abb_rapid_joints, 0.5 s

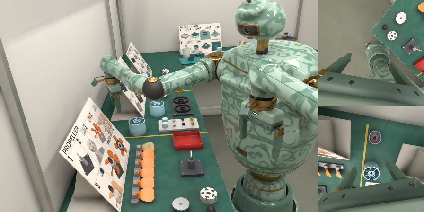R joints 92 -2 77 84 -36 -127 -29, 471 -531 164, -1 0 -100, -11 -99 0, 84. L joints 112 53 -73 144 -107 124 -129, 291 191 260, 0 0 -100, 0 -100 0, 110. Torso joints 278. Base. Camera 844 658 716, -41 -81 -42, -87 48 -7
T_ROB_R: MoveAbsJ [92.2,-2.4,77.2,83.8,-36.1,-126.8,-28.6], vmax, fine, tool0;
T_ROB_R: g_MoveTo 84.0;
T_ROB_L: MoveAbsJ [111.9,53.1,-72.6,143.9,-106.6,123.5,-128.8], vmax, fine, tool0;
T_ROB_L: g_MoveTo 110.0;
Set_torso [277.7];
Set_base [0.0,0.0,0.0];

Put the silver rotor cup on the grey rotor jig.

T_ROB_R: MoveAbsJ [87.9,9.7,82.3,55.3,-38.3,-111.3,-2.1], vmax, fine, tool0;
T_ROB_L: MoveAbsJ [111.9,53.1,-72.6,143.9,-106.6,123.6,-128.8], vmax, fine, tool0;
Set_base [0.1,0.0,0.0];
